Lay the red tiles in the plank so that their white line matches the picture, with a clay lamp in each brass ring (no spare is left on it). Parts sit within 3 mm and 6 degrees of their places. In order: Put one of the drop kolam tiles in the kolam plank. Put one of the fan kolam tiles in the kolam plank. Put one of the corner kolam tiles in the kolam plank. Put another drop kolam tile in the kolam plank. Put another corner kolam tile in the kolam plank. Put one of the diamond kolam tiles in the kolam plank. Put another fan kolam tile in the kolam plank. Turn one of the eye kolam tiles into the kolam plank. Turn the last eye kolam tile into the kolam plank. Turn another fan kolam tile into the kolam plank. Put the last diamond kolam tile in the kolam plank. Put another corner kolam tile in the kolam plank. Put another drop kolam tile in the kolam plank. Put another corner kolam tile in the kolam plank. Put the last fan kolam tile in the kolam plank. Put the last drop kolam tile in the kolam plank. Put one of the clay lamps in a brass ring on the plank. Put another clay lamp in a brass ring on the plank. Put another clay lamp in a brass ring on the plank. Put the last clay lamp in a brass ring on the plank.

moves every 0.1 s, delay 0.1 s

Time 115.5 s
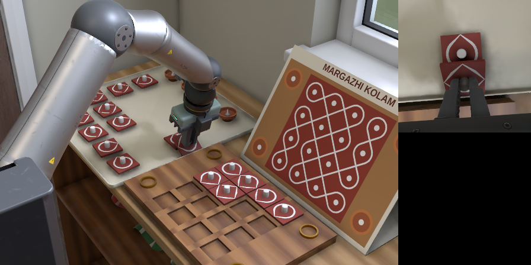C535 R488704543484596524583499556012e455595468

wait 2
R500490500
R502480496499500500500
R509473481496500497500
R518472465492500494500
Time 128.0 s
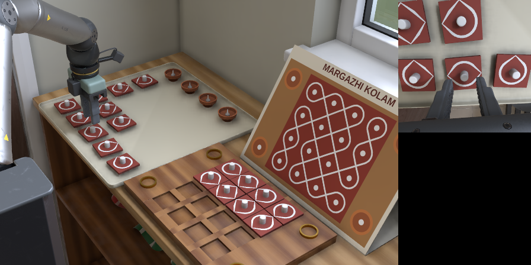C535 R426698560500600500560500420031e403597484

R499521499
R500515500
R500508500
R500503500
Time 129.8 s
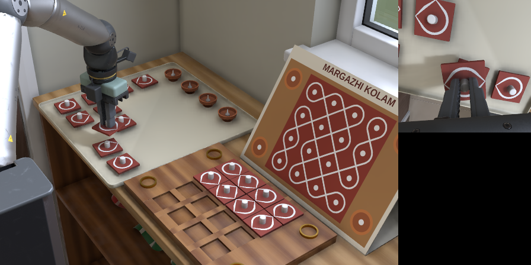C535 R444693543500600500588500453012e415585472

R548498453500466500500
R548499453500466500500
R549499454500466499500
R549499454499466499500
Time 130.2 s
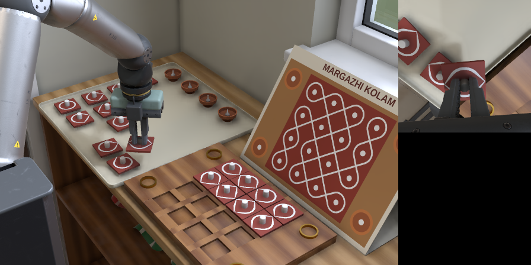C535 R465693522500600501600500503012e427579461

R547499454499467500500
R544502457500469500500
R539505462500472500500
R527507474499480500500
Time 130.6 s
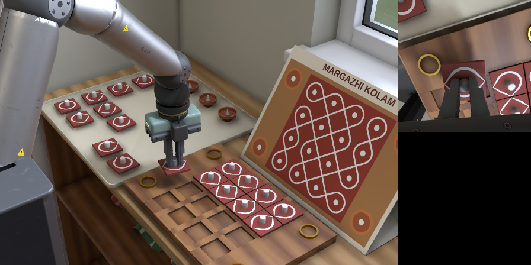C535 R484693503500600500588500548012e438577452

R515509486500489499500
R506506495
R502502499500499500500
hold
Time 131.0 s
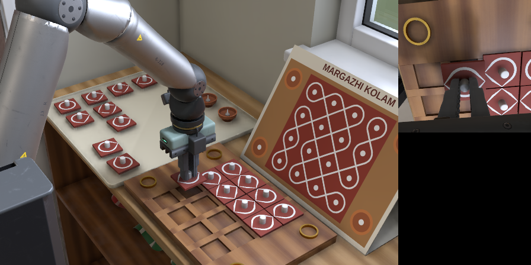C535 R488696499500600500582500557012e441577451

hold
R500508500
R500516500
R500516500
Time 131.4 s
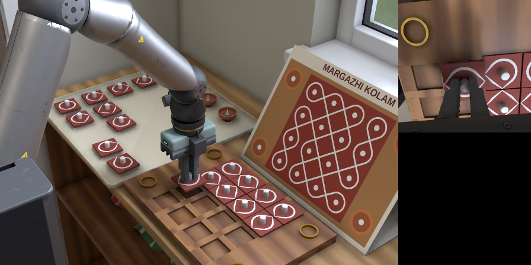C535 R489700500500600500582500557012e442579453

R500511500
R500508500
R500505500500500500519
R500502500
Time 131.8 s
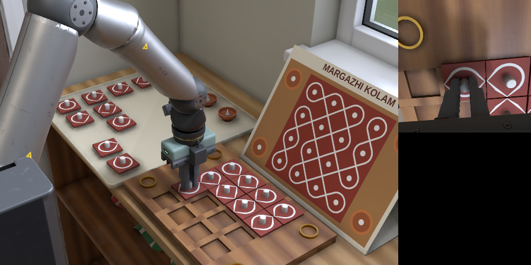C535 R488703499500600500582500557016e443580455

hold
hold
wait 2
R499491502500499500500
R497481507501497500500
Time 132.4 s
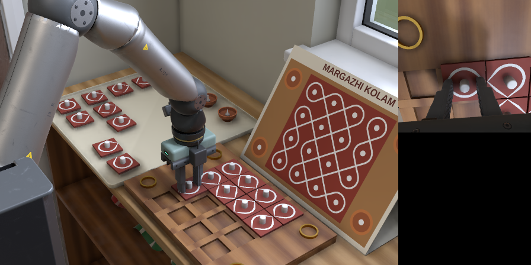C535 R488703500500600500582500557031e443580454

R489478524502490498500
R481480543503482495500
R476487554504477494500
R475495557505475493500
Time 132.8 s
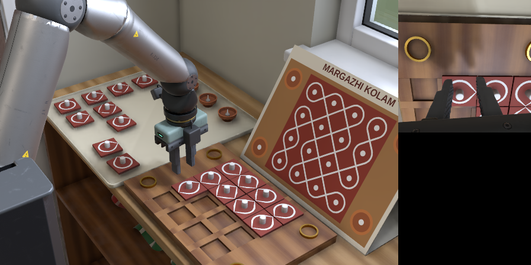C535 R483694513505600504569494572031e438578456

R475499559505474492500
R474499559504474491500
R474500558503474491500
R474501559503474490500
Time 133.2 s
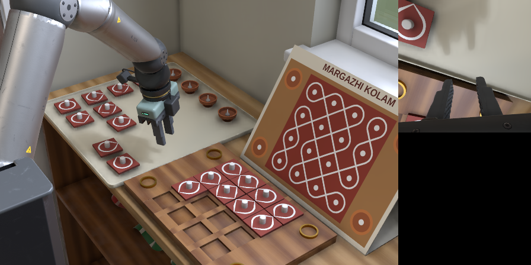C535 R471693539513598513534483592031e433583466

R475500559502475490500
R474500559502476489500e483521529
R474500559501476488500e482523530
R474500559501475488500e484526529
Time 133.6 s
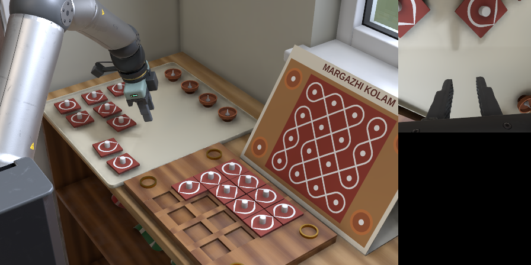C535 R460694565522595522494478597031e427593479

R476500559501476487500
R475500559500476486500
R474500559499476486500
R476501558499477486500
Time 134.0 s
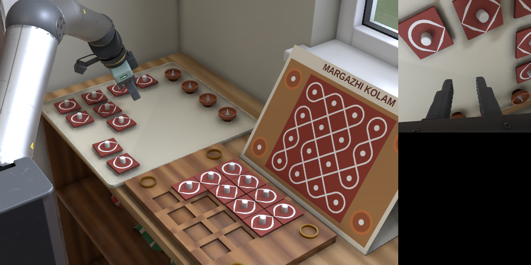C535 R449693592530590531455484588031e421608492

R477503554499480486500
R480505547499483488500
R487507532499488492500
R494507518500493495500
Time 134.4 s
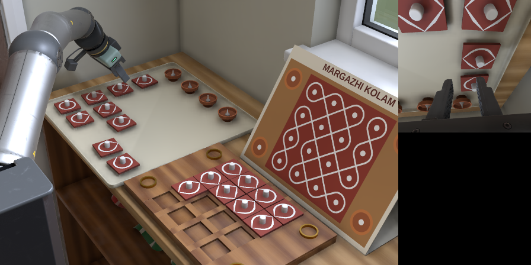C535 R439695614536585538430498571031e415631502

R497504508
hold
R502500500500500500500
hold
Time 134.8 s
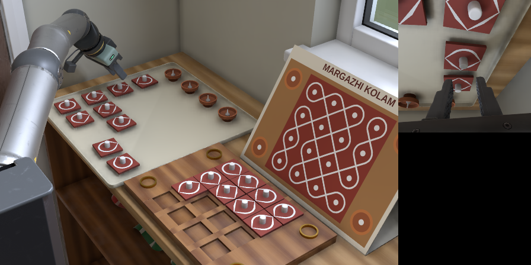C535 R438696617537584540427500568031e415634504

hold
R500510501
R500520501
R500521501
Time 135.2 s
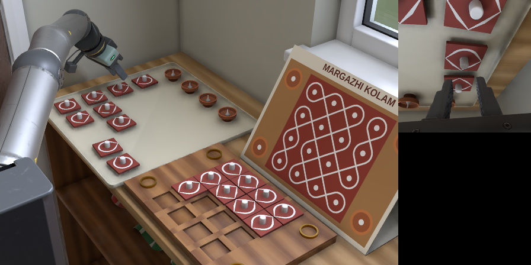C535 R438700617537584540427500568031e415637504

R500515500
R500509500
hold
hold
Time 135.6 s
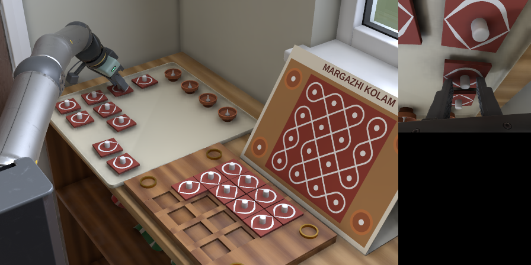C535 R438705617537584540427500568031e415639505

R500499500500500500469
hold
R500500500
hold
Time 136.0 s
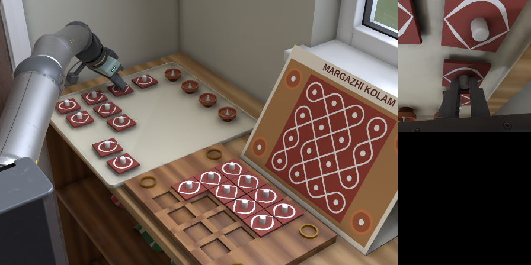C535 R438705617537584540427500568012e415639505

hold
hold
R500490499500501500500
R502479496500502500500
R509471480500507500500
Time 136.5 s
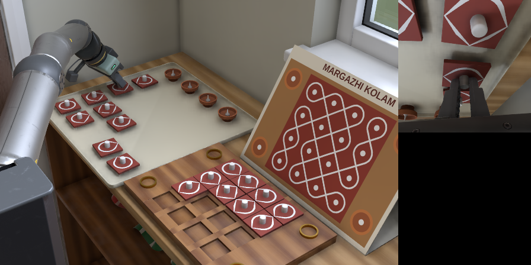C535 R438701616538584539428500569012e414636504

R518472462500513500500
R523479448500517500500
R526490442499520500500
R527497440499521500500
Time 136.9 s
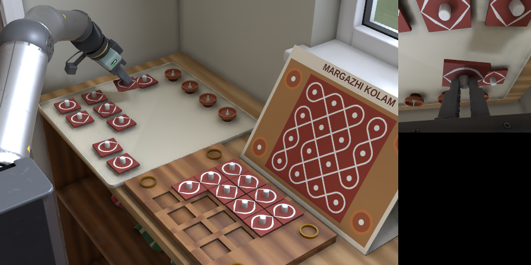C535 R448692596546584530447499585012e413611494

R527499440499520500500
R528500439499520500500
R528500440499521500500
R527500440499521500500
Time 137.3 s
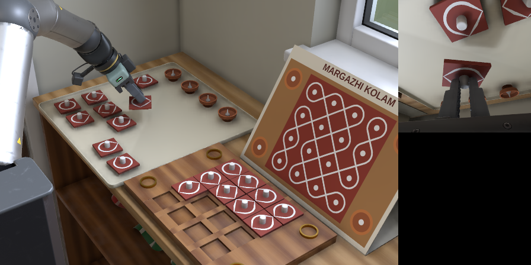C535 R460692569553584514475499597011e412597484

R527499440499521500500
R528499441499521500500
R528500441499520500500
R528500440499520500500
